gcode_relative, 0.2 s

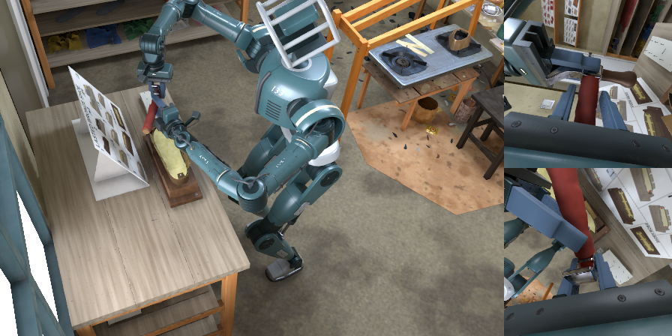R 457 -178 259, -2 2 -100, 87 -48 -3, 25. L 478 -133 259, 19 -98 1, 5 0 -100, 39. Base. Camera 763 1140 1476, -30 -57 -77, -91 40 7

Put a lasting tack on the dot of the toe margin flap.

T1 G91 G1 X0.0 Y0.0 Z0.0 A0.0 B0.0 C0.0 S0.0
T2 G91 G1 X-1.5 Y-6.4 Z-0.7 A0.3 B1.6 C1.8 S39.4
